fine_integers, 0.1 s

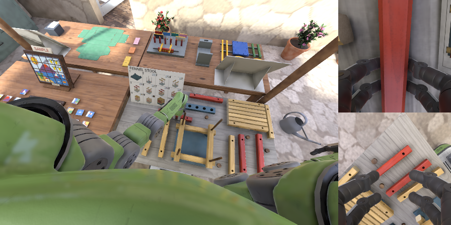R 269 -607 333, 0 0 -100, -76 65 0, 41, tips 19 -29 146, 18 28 146, -18 28 146, -18 -29 146. L 507 28 20, 0 1 -100, 99 -11 0, 27, tips 18 20 146, 18 -23 146, -18 -23 146, -18 21 146. Base. Camera 94 10 910, 43 9 -90, 20 -98 0
26903,-60694,33298,-13202,28472,23,4079,1874,-2857,14633,1842,2821,14609,-1842,2843,14625,-1842,-2854,14636,50707,2780,1952,-23421,-20912,-89,2696,1845,2017,14614,1842,-2279,14625,-1842,-2254,14612,-1842,2055,14573,0,0,0

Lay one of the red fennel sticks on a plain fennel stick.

26883,-60689,33301,-13202,28474,20,4114,1872,-2784,14658,1842,2790,14630,-1842,2779,14635,-1842,-2813,14626,50696,2776,2174,-23419,-20919,-83,1196,1841,-1270,12865,1842,2258,11950,-1842,2275,11942,-1842,-2136,12043,-6,3,-1
